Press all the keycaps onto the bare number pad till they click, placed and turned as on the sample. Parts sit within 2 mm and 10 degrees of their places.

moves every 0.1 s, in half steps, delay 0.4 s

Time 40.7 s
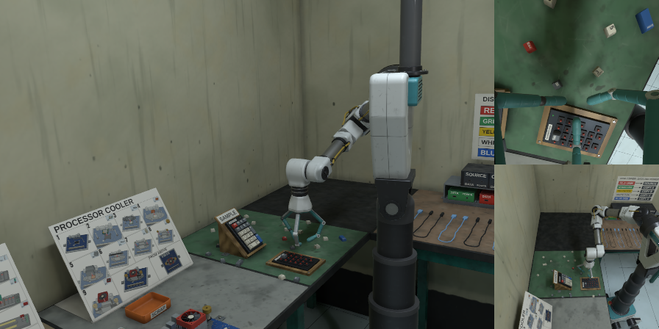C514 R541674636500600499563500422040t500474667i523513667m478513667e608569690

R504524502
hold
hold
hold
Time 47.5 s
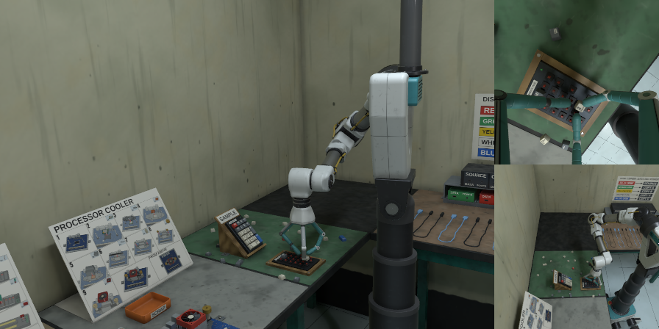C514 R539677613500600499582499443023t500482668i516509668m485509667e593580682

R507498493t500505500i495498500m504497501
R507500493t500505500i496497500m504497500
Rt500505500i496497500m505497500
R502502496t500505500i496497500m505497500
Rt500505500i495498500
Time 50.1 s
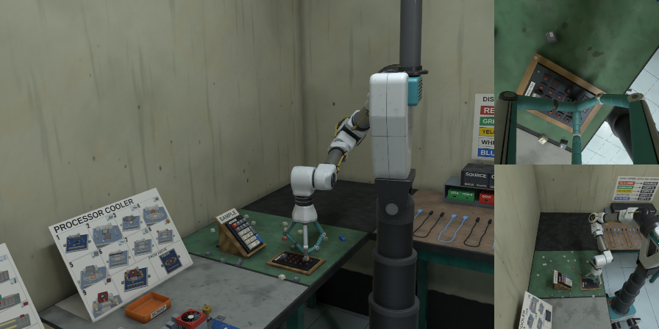C514 R541675615500600500581500441000t500494666i505503666m495503667e596579683

R521496634500528500500
R521498634500528500500
R519498632500528500500
R519498632501528499500
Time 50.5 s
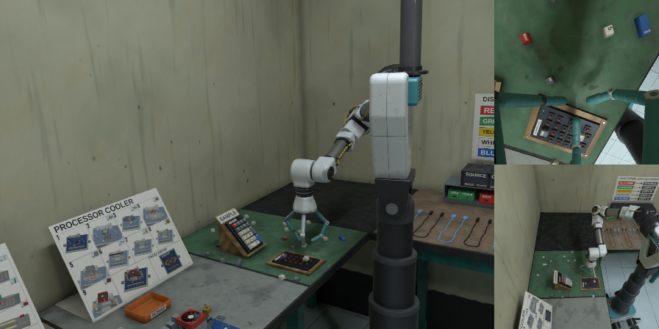C514 R544674635500600499571500430039t500474667i522513667m478513668e609569690

R519496632503528500500
R521496634503528500500
R521496634501528501500
R519498632500528500500
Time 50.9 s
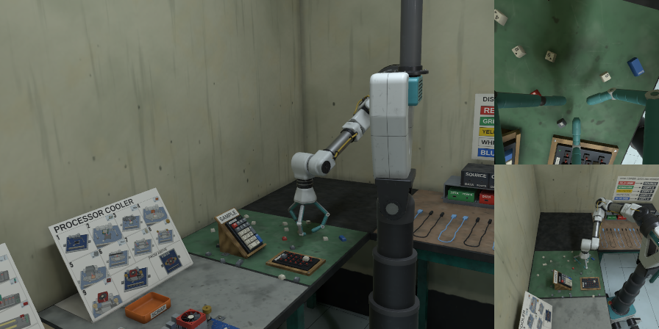C514 R547674659500600499558499419040t500473667i523513667m477513668e621559693

R519500627500528500500
R517508612501524499500
R515518593503520500500e489498502
R508528558503514500500
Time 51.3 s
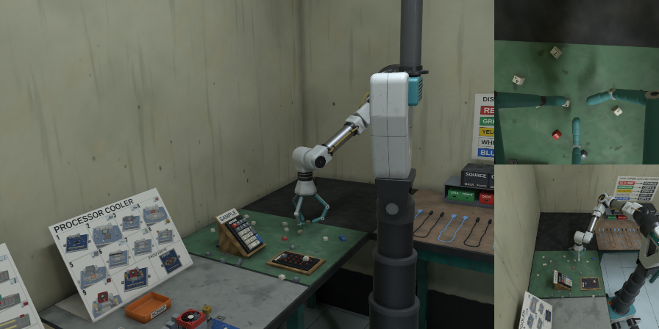C514 R551674684500600499543499410040t500473667i523513667m477513668e628553694

R505534531
R503524509
R504512499
hold
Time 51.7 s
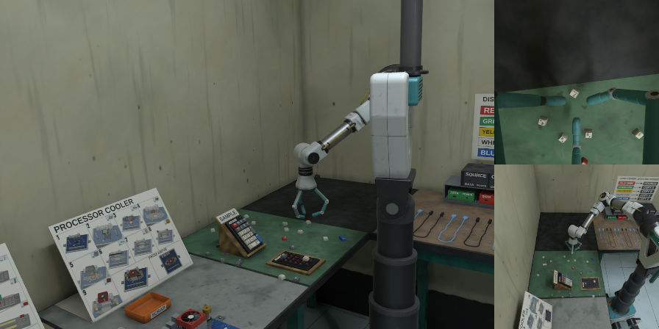C514 R554676705500600499529499404040t500473667i523513667m477513668e629551694

hold
hold
R500504497500498500500t500502500i498499500m503499500
R500510500500496500500t500505500i496498500m505498500
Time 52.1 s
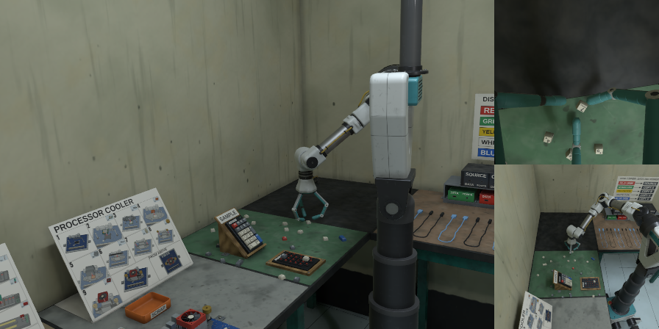C514 R554681709500600500525500403040t500473667i523513667m477513668e627553694

R501512499
R501506499t500505500i496498500m504497500
Rt500505500i496498500m504497500
Rt500505500i496498500m504497500
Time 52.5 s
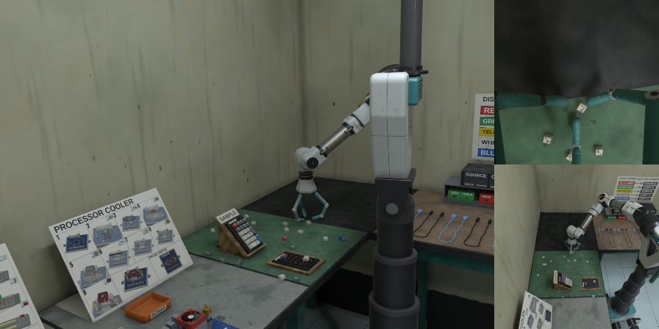C514 R554682709500600500526500403038t500475667i522513667m478512668e627553694

R500498497t500505500i496498500m505498500
Rt500505500i496497500m505498500
Rt500505500i496497500m505498500
Rt500505500i500500501m500500499
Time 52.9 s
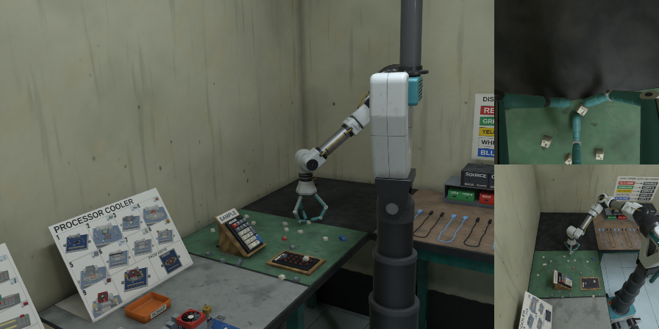C514 R554683709500600500527500404023t500482667i516509667m485508668e626554694

Rt500505500i500501499m500501499
Rt500505500i500501499m500501499
Rt500505500
Rt500505500
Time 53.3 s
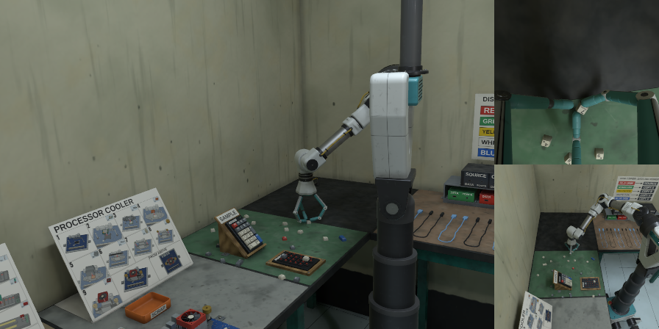C514 R554683709500600500527500404015t500489667i515507668m487507668e626554694

Rt500500499i499500500m501499500
Rt500500499i497499499m503498499
hold
R501486499t500501500
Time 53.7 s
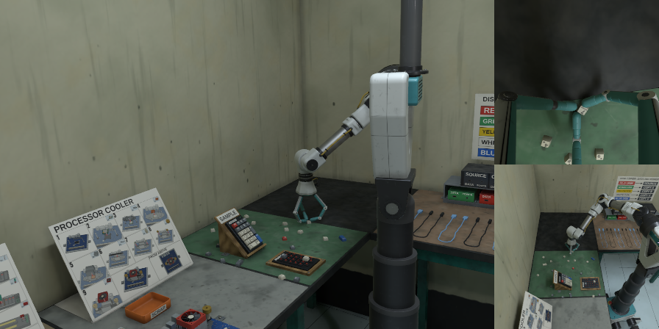C514 R554683709500600500527500404012t500495667i515508667m487507667e626554694

R502472496i497499499
R499454490
R497444479500504500500
R489450453500512500500
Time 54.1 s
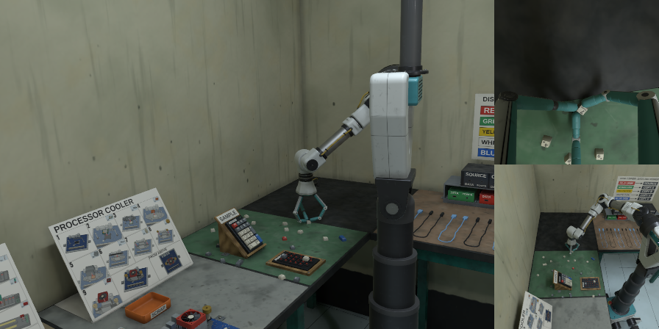C514 R554683709500600500527500404011t500495666i515508667m487506667e626554694

R483462426500520500500
R478480406500524500500
R474490399500526500500
R474496399500526500500
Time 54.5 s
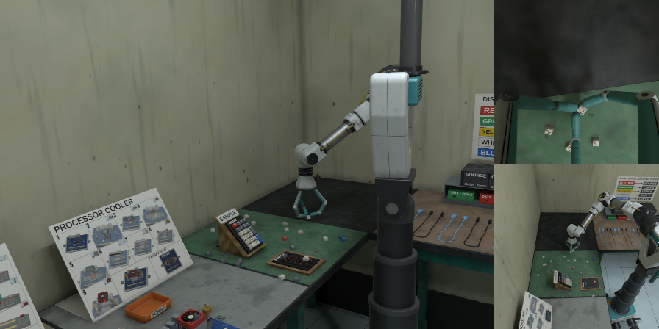C514 R554676708500600500526500403010t500496666i514508667m487506667e628551695

R475498400499526501500
R477498402500524500500
R478498403499524499500
R476498407500524500500e468522497
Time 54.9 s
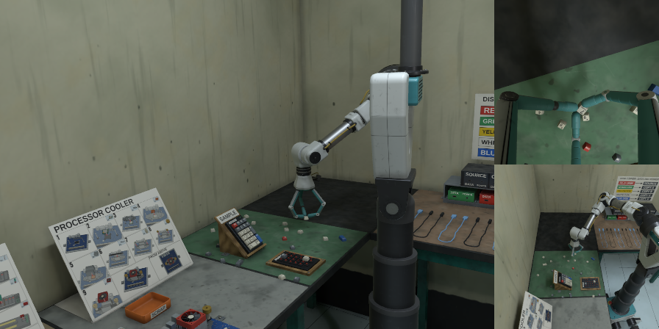C514 R550673692500600500511500401010t500496666i514508667m487506667e628551695

R476498407499524501500
R478498409500524500500
R478496411500524500500
R479498413500522500500
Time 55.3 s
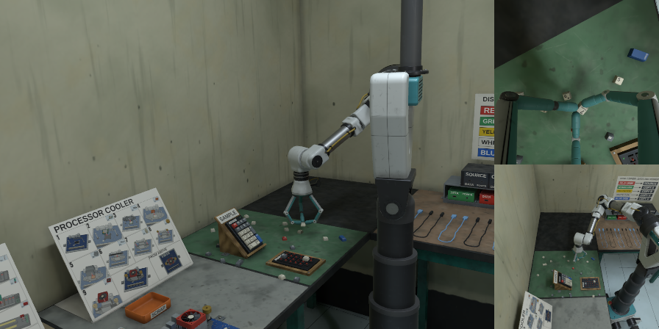C514 R545672675500600500496500400010t500496666i515508667m487506667e624556694

R479498413500522500500
R479498413500522500500
R478496414500522500500
R479498416500522500500
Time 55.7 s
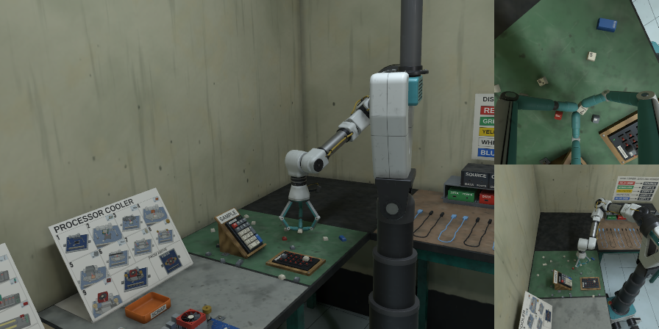C514 R541672659500600500481500402010t500496666i515508667m487506667e618561693

R480498417500522500500
R480498417500522500500
R480498417500520500500e455534479
R480498417500520500500
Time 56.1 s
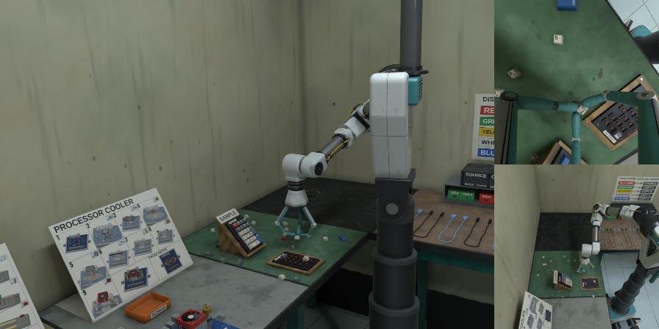C514 R537672644500600500468500405010t500496666i515508667m487506667e610568690

R480498417499520501500
R482500419500522500500
R483504423500520500500
R485512437500516500500
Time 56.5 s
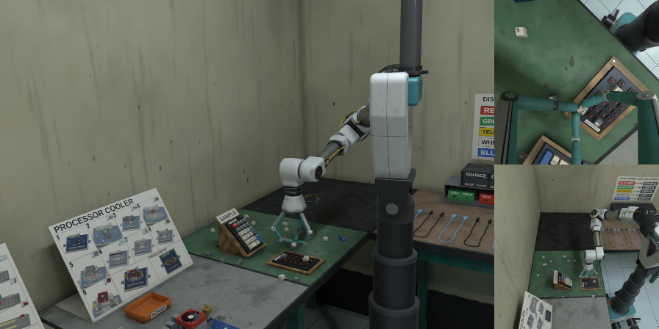C514 R533673630500600500456500410010t500496666i515508667m487506667e602575686

R489520456500512500500
R494516476
R499508490
hold
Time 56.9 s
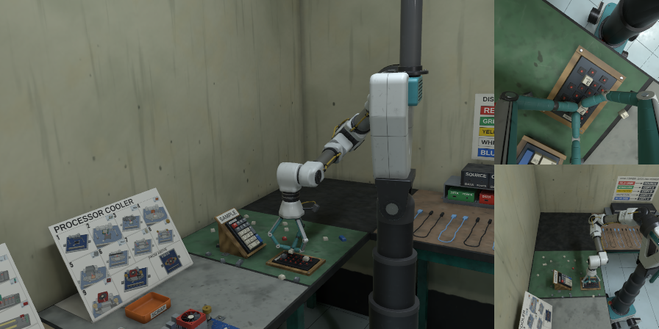C514 R530673616500600500445500417010t500496666i514508667m487506667e593583680

hold
hold
hold
R500502497500490500500
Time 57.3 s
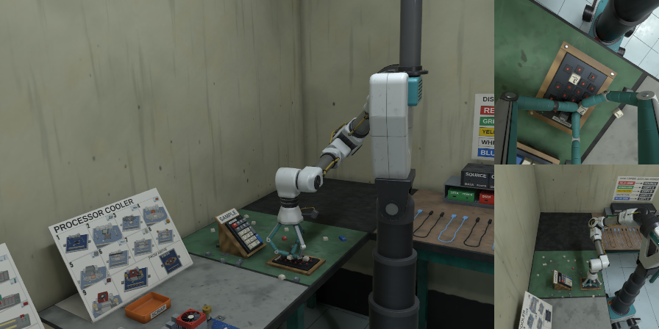C514 R529676612500600500441500419010t500496666i514508667m487506667e590587677

R499504499500480500500
R499506499500482500500
R499506499
R500508497
R500506497
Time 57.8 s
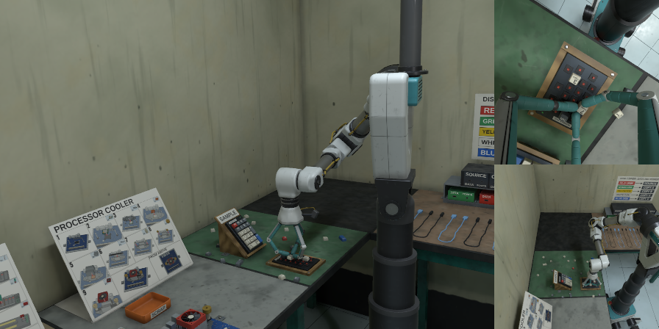C514 R529676612500600500442500418010t500496666i514508667m487506667e591587677

hold
R500500497
hold
hold
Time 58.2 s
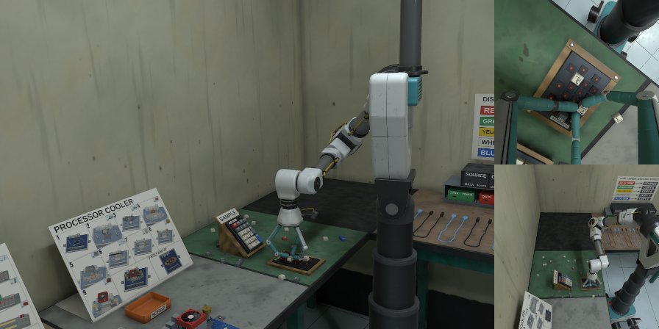C514 R528677612500600500449500414010t500496666i514508667m487506667e590587677

hold
Rt500497501i498499500m501501500
Rt500491501i500501500m499502500
Rt500487501i501501500m497503500
Rm497503500
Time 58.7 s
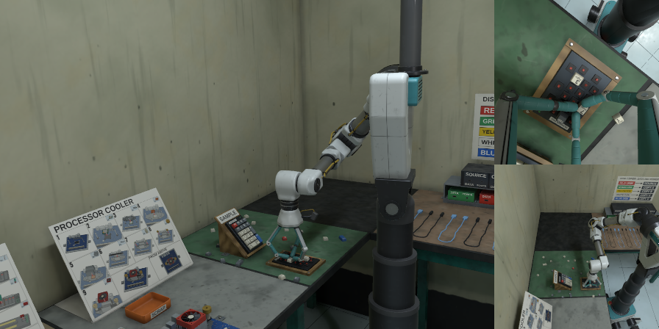C514 R528678612500600500449500414010t500496666i514508667m488506667e590587676

hold
hold
R501494499
R500490497
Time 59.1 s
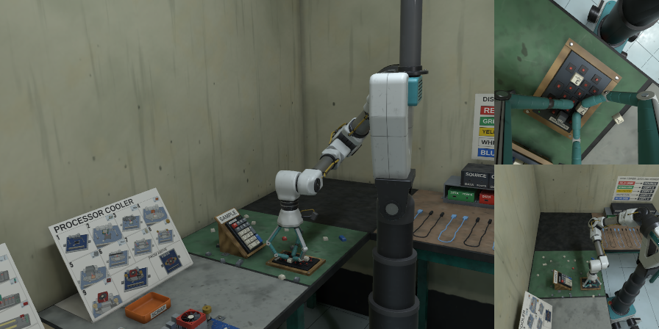C514 R528678612500600500449500414019t500485667i515509667m486508667e590587676

R499488493
R496488490
hold
hold
R502498496
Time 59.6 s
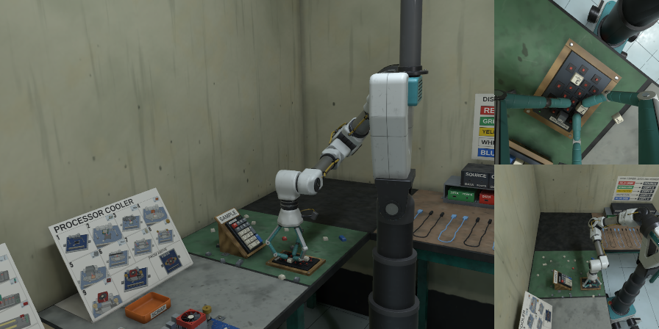C514 R528678612500600500449500414023t500482667i515509667m484509668e590587677

hold
hold
hold
R499498493t500503500i498499500m502498500
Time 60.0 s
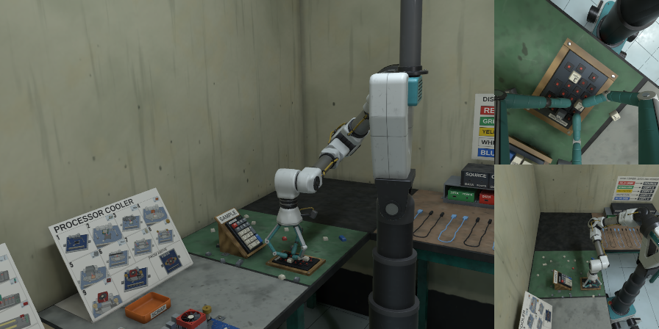C514 R528676611500600500449500414023t500482667i515509667m484509668e589587676

R496498490t500505500i496497500m504497500
R496498490t500505500
R497500494t500505500i496498500m504498500
R500502497t500505500i496498500m504498500
Rt500505500i496498500m504498500
R502506496t500505500i496498500m504498500
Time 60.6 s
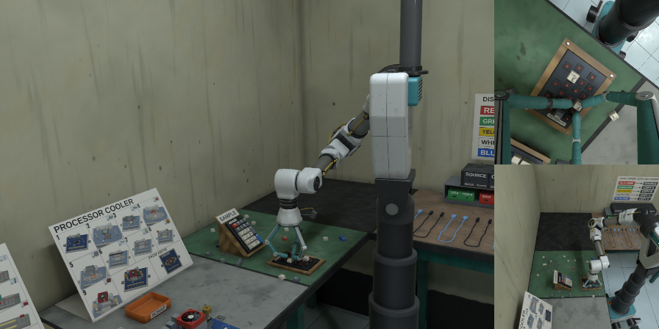C514 R528676610500600500449500414016t500486667i513507667m487507667e589587676

R500510497t500505500i496498500m504498500
R500512497t500504500i496498500m504498500
R500514497t500503501i496497500m504497500
R502516496t500501500i498499499m502499499
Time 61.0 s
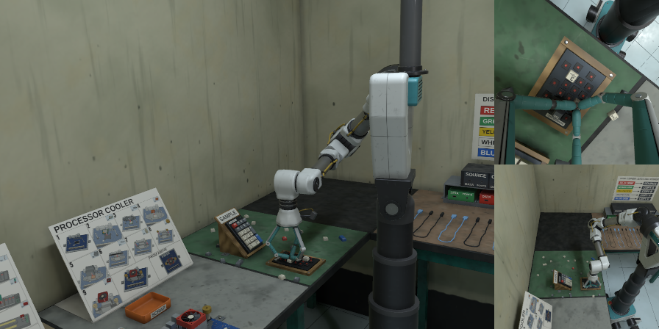C514 R527677610500600500449500414005t500492667i508504667m492505667e588587675

Rt500503498i496497497m504497497
R501508499t500505497i493496495m507496495
R501500499t500506498i492495496m508495496
R501492499
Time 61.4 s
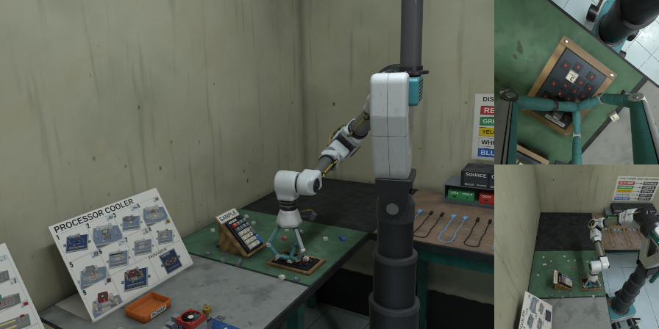C514 R527678610500600500449500414000t500496667i505503668m494504668e588588675

R503486497
hold
hold
R500496497
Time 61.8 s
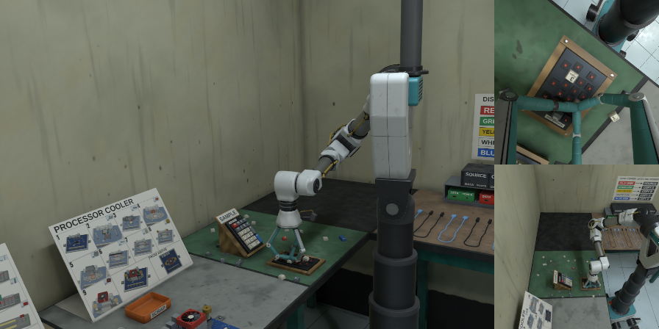C514 R527678610500600499449500414000t500496666i505503666m494503666e588588675

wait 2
R500476500t500503498i495497497m505497497
R500454508500498500500t500493500i504502499m496502499e502472520
R494446541501494501500t500482501i514508500m486508500e511454536
R489456576500490500500t500481501i517510501m483510501
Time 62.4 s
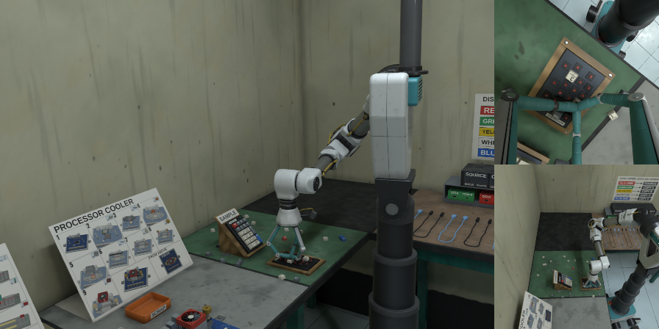C514 R527676610500600500449500414000t500496666i505503667m495503667e588587675

R485476607500486500500t500485501
R481490621500484500500
R480500625500484500500
R478504627500484500500
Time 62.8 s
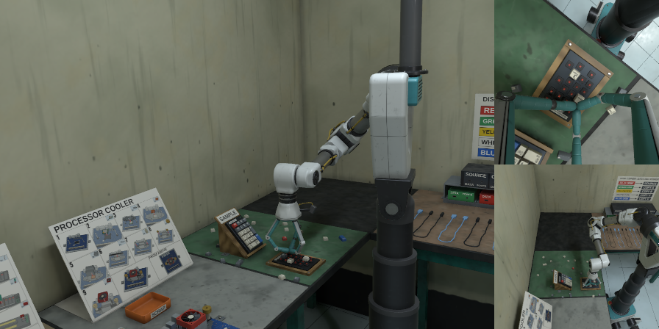C514 R527671612500600500450500413009t500488666i510505666m490505666e588584678

R480504628500484500500
R477504628500486500500
R476504626501488501500
R471506625501488501500
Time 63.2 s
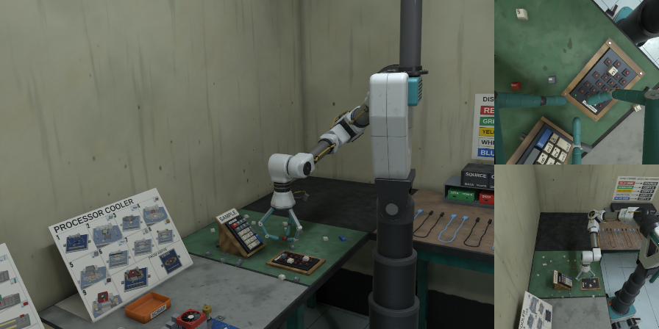C514 R524668633500600500458500409039t500474667i522513668m478513668e595574686

R467504623
R462506623503494500500e484482504
R457506622503496500500
R455506619
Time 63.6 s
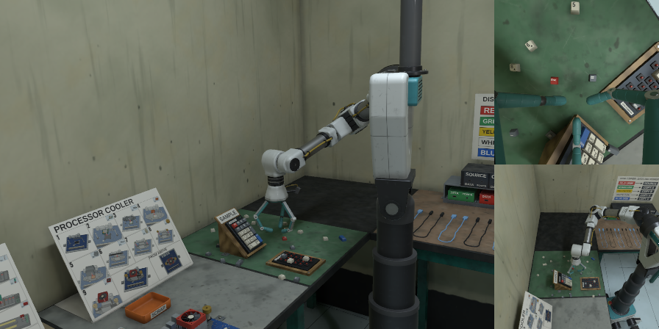C514 R520669656500600499467499406039t500474667i522513668m478513668e600568689

R455506619500498500500
R455508619
R455508619501498501500
R455508613
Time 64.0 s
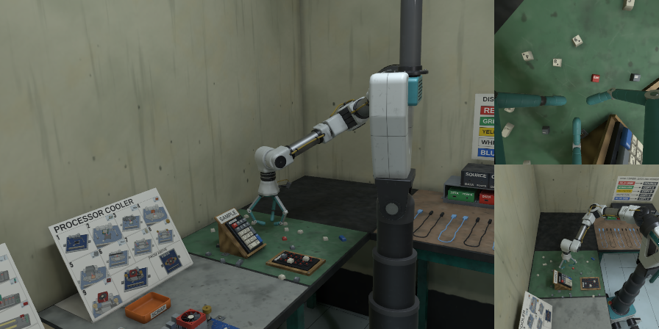C514 R513671678500600499471500404039t500474667i522513668m478513668e598565690

R462516598
R469526578503498500500
R481534547
R491534522
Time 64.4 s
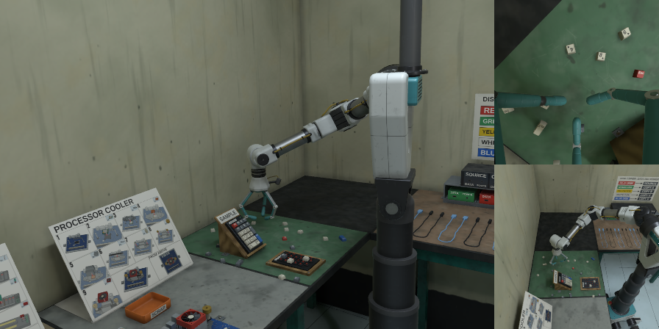C514 R505673700500600499472499404039t500474667i522513668m478513668e589565688

R500524506
hold
hold
hold
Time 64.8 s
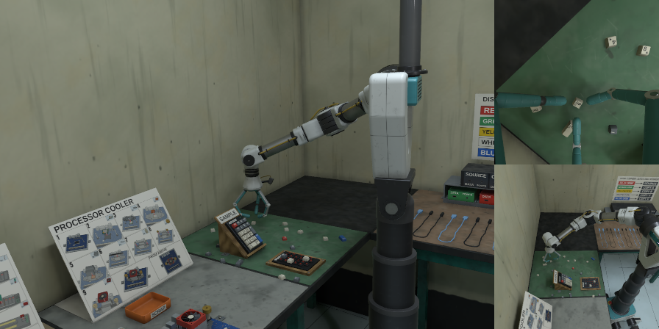C514 R498678715500600499473499404039t500474667i522513668m478513668e577568682

hold
hold
hold
hold
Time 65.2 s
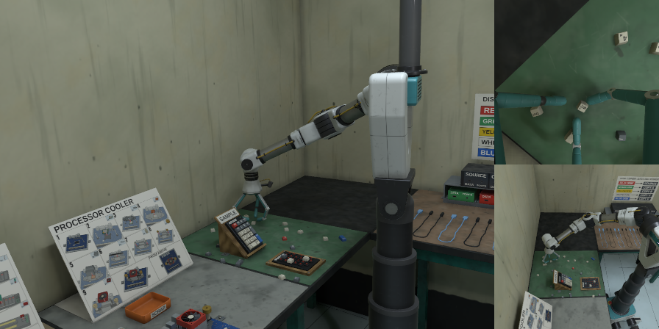C514 R498681717500600500473500404039t500474667i522513668m478513668e575570680

R503494494
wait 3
R500502497t500503500i497499500m502498500
R502508496t500505500i496498500m504497500
R500510494t500505500i496498500m504497500
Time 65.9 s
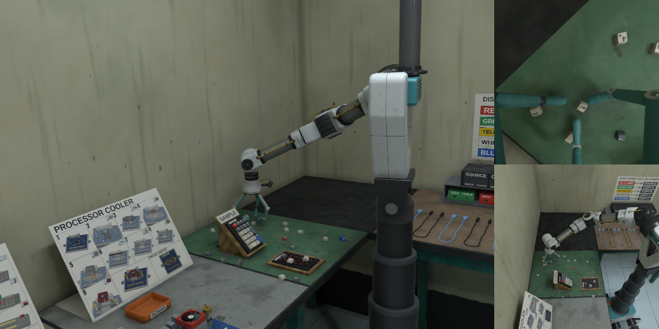C514 R498681716500600500473500404039t500474667i522513668m478513668e575570681

R502506496t500505500i496497500m505498500
Rt500505500i496497500m505498500
Rt500505500i496497500m504498500
Rt500505500i496498500m504497500
Rt500505500i496498500m504497500
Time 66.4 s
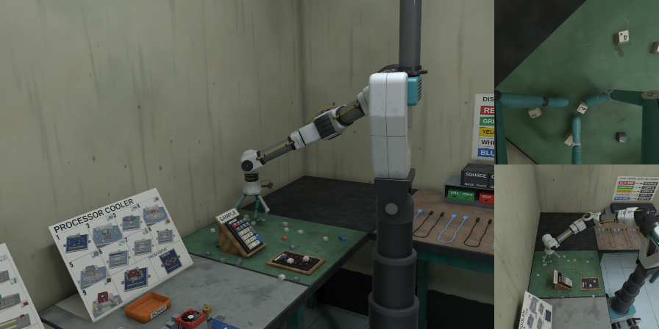C514 R498682716500600500473500404031t500478667i519511667m481511667e574571680

Rt500505500i496498500m504498500
Rt500505500i499500500m500501500
Rt500505500i500501499
Rt500505500i500501499m500501499
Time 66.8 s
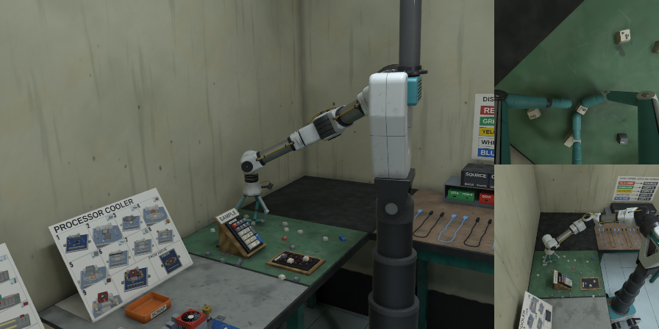C514 R498683716500600500473500404019t500484667i514508667m486508667e574571679

Rt500505500
Rt500505500
Rt500500499i498499499m502499499
hold
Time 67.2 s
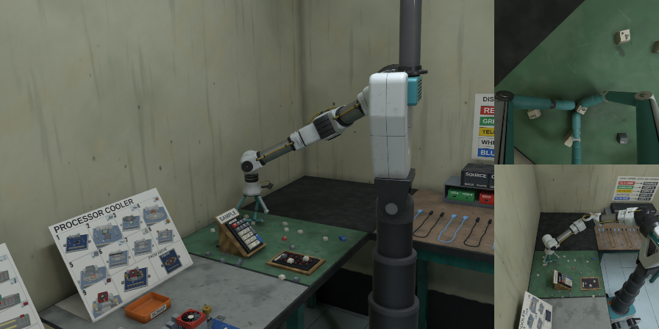C514 R498683716500600500473500404013t500492667i513508668m487508668e574571679

R502494496t500500499i496498499m504498499
R502482496t500501500
R502468496
R506452489500506500500e520474522
